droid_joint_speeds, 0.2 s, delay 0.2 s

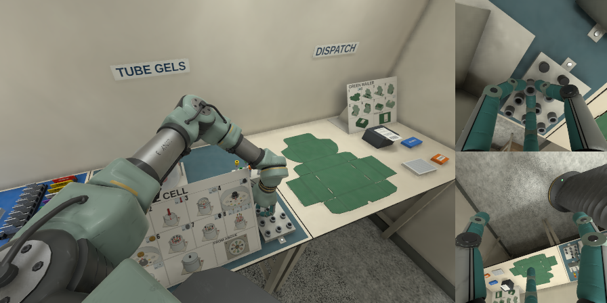R joints 6 115 19 106 -106 133 65, 309 -462 1345, 0 0 -100, 0 100 0, 142, tips 0 -82 147, 71 41 147, -71 41 147. L joints 90 23 -127 90 -110 68 76, 500 166 908, -2 9 -100, 89 46 2, 17, tips 0 15 146, 15 -9 146, -14 -9 146. Torso joints 503. Base. Head 33 40. Camera 97 44 1548, 64 41 -65, 54 -84 0

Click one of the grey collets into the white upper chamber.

[0.00, 0.00, 0.01, 0.01, 0.00, 0.00, 0.01, 0.00, 0.000, 0.000, 0.000, 0.000, 0.000, 0.000, 0.000, 0.000, 0.000, 0.23, 0.23, -0.01, -0.01, 0.21, 0.07, -0.82, 0.99, 0.000, 0.000, 0.000, 0.000, 0.000, 0.000, 0.000, 0.000, 0.000, 0.000, 0.000, 0.000, 0.00, 0.00, 0.00]
